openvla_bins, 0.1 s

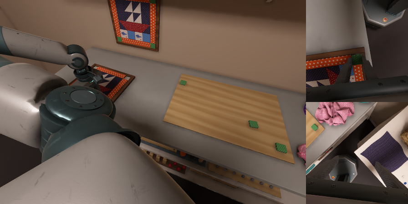R 541 289 158, 0 64 77, 32 73 -61, 128. L -278 3 685, 0 64 77, -43 69 -58, 34. Base. Head 52 50. Camera 581, 0 -64 -77

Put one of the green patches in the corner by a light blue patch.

128 128 128 128 128 128 255 128 128 128 128 128 128 53 128 128 128 128 128
